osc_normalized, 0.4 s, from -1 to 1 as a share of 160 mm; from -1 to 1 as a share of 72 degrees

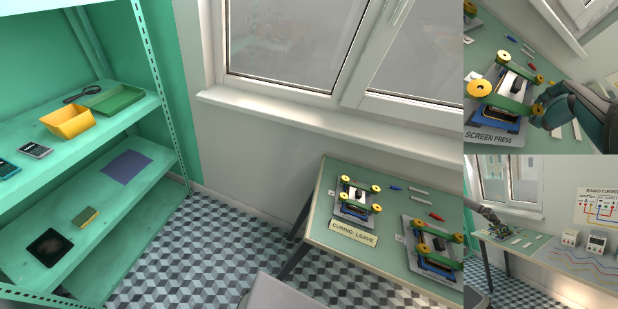R 396 -290 58, -1 1 -100, 92 -39 -1, 18, tips 12 24 104, 18 55 105, 3 54 105. Base. Head 26 45. Camera 12 194 593, 63 31 -71, 44 -90 0

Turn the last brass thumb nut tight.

[0.000, 0.005, -0.004, 0.004, -0.001, -0.356, 0.92, 0.000, 0.000, 0.000, 0.000, 0.000, 0.000, 0.003, -0.006, 0.001, 0.000, 0.000, 0.000, 0.000, 0.000]
